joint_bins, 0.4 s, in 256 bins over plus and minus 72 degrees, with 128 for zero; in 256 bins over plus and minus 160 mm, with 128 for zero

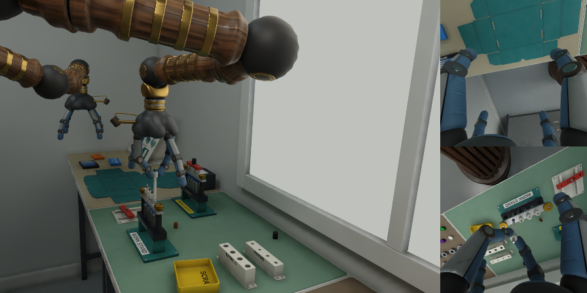R joints 57 81 -104 128 74 -85 86, 522 -210 239, 0 0 -100, 97 -23 0, 9, tips 0 -14 177, 116 0 177, 0 14 178, -116 0 177. L joints -12 65 63 63 -55 -100 47, 823 446 240, 0 0 -100, 0 -100 0, 195, tips 0 110 179, 110 0 179, 0 -110 179, -110 0 179. Torso joints 535. Camera -232 -817 520, 87 46 -20, 47 -88 4

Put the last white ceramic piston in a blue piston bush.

128 125 125 126 124 129 128 0 128 128 128 128 128 128 128 128 128 128 128 128 128 128 128 128 128 128 128 255 128 128 128 128 128 128 128 128 128 128 128 128 128
